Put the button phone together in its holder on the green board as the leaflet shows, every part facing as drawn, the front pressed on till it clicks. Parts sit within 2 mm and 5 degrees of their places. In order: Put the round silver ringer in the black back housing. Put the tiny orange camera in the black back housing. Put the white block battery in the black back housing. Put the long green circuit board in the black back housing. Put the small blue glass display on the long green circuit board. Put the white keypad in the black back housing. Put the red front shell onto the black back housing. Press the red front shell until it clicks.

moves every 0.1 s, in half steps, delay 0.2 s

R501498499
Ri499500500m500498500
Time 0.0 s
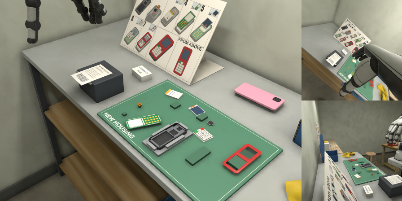C536 R446574428500600499565501576136t521485675i530648677m506649678r482650673l460647646e412519298

Ri497500500m500473498r500485502l500497502
Ri494500500m501437479r501441491l502469509
Ri493500499m502422446r502416458l509424494
Rm503444439r503429424l511413454
Rm502477456r501467433l506445432
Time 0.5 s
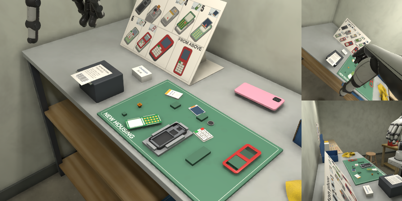C536 R447574428500600499565501576110t521484675i524647677m507585655r483589662l464610655e412519298

Rm501495483r501494465l502484452
Rm500498491r501500492l499503479
Ri499501500m500500493r501500498l501501494
R503502497500502500500t500506501i499496500m500500495l501501495
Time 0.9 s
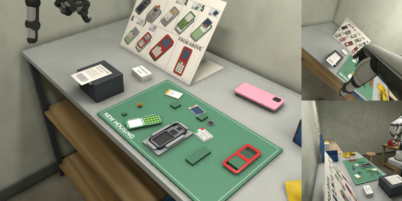C536 R447574428500600499565501576097t521484675i522643678m509562611r485557596l469554590e412519298

R508504497500504500500t500511501i500490500
R517508497500506500500t500513501i500488500
R528512497500508500500t500513500i500489500
R538518496500510500500t500512500i500488500
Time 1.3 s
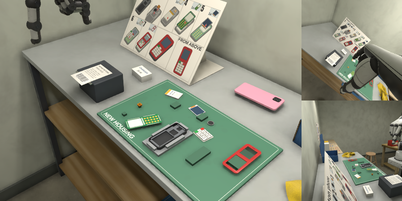C536 R448575428500600499568501574081t522495677i521633678m509562606r486557594l470555585e412519299

R545522494501512499500t500513500i500488500
R554526494501512499500t500513500i500489500
R562530494501512499500t500512500i500488495
R569534493501512499500t500510499i500488489
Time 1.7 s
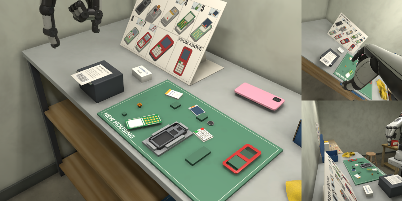C536 R458580427500600500573500568058t522511677i521619678m509562606r486557594l470555585e411519301

R575538493501514499500t500509494i501488482
R578538493501514499500t500510486i502489483
R583544493500514497500t500509484i502490490
R586546493501516496500t500503491i502490496
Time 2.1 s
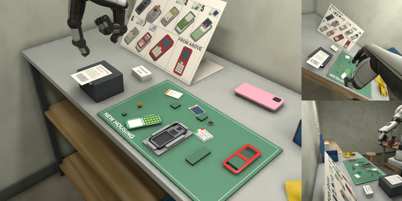C536 R474588426499600500580501561036t522525670i523601660m509562606r486557594l470555585e412519306

R588548491501516496500t501505491i501494500
R590550491500516497500t502510494i501495500
R593552491500516497500t502511495i500496500
R590552491501516496500t501509498
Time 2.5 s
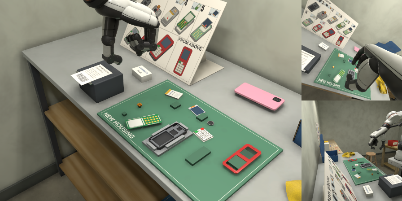C536 R493599424500600500586501551023t523533656i525593657m509562605r486557594l470555585e416518314

R590554491501516496500
R589554493501514496500
R586554493501514496500
R582552491501514496500
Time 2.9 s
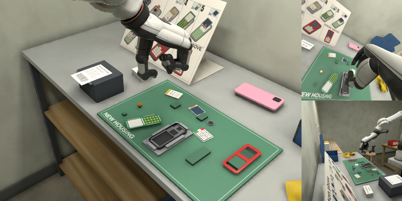C536 R513611423500600500591500541013t524542654i525590657m509561605r486557594l470555585e424520325

R581552493501514496500
R574552494501514496500
R568552494501514496500
R562550494501514496500
